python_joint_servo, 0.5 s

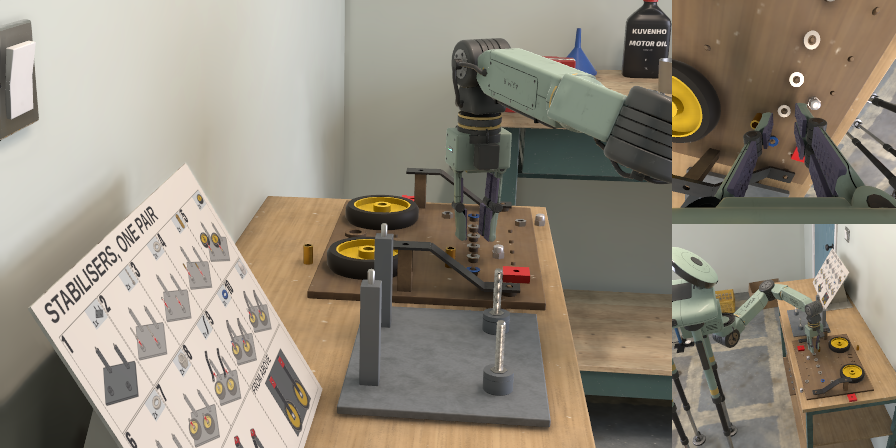R joints -39 109 81 105 69 93 8, 676 -139 68, 0 0 -100, -97 -23 0, 28. Torso joints 579. Base. Camera 859 1385 551, 2 -95 -30, -100 -2 0
arm.servo_j([-0.672, 1.910, 1.421, 1.827, 1.205, 1.620, 0.147])
arm.gripper.move(0.028)
torso.move(0.579)
base.move(0.000, 0.000, 0.000)

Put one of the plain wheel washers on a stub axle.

arm.servo_j([-0.669, 1.892, 1.453, 1.840, 1.229, 1.599, 0.134])
